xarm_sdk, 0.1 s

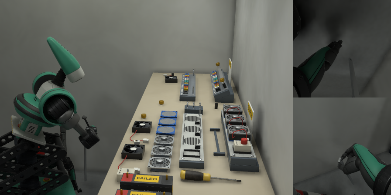R 395 355 459, -45 70 -56, 84 54 0, 4, tips 15 34 124, 16 60 125, 7 45 63, -10 43 56, -22 42 51. L 342 355 116, 84 30 -45, 42 16 89, 30, tips 55 -104 74, 27 -143 97, 4 -154 102, -17 -142 101, -40 -123 85. Base. Camera -64 -2056 1509, 34 89 -31, 93 -36 -1
right.set_servo_cartesian([394.5, 354.9, 459.0, 179.7, -56.1, 122.9])
right.set_gripper_position(36)
right.move_thumb(14.5, 33.8, 123.5)
right.move_index(15.6, 60.4, 124.8)
right.move_middle(6.9, 45.1, 62.9)
right.move_ring(-10.2, 43.0, 56.0)
right.move_little(-22.0, 41.5, 50.6)
left.set_servo_cartesian([341.6, 355.0, 115.7, 116.9, 0.5, 109.7])
left.set_gripper_position(262)
left.move_thumb(55.5, -104.0, 74.2)
left.move_index(26.7, -143.5, 96.5)
left.move_middle(4.4, -153.5, 102.0)
left.move_ring(-17.2, -142.0, 101.3)
left.move_little(-40.1, -123.0, 85.1)
base.move(0.0, 0.0, 0.0)

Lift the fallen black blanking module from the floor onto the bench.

right.set_servo_cartesian([394.7, 354.7, 459.8, 179.6, -56.1, 123.0])
right.set_gripper_position(0)
right.move_thumb(18.7, 58.7, 113.6)
right.move_index(20.6, 35.9, 114.2)
right.move_middle(6.8, 44.6, 63.1)
right.move_ring(-10.6, 42.4, 55.8)
right.move_little(-21.6, 41.5, 50.5)
left.set_servo_cartesian([342.0, 355.7, 116.1, 116.9, 0.5, 109.7])
left.set_gripper_position(265)
left.move_thumb(55.6, -104.0, 74.1)
left.move_index(26.8, -143.7, 96.6)
left.move_middle(4.3, -152.9, 101.5)
left.move_ring(-17.6, -145.2, 96.7)
left.move_little(-40.2, -122.9, 85.3)
base.move(0.1, 0.0, 0.0)
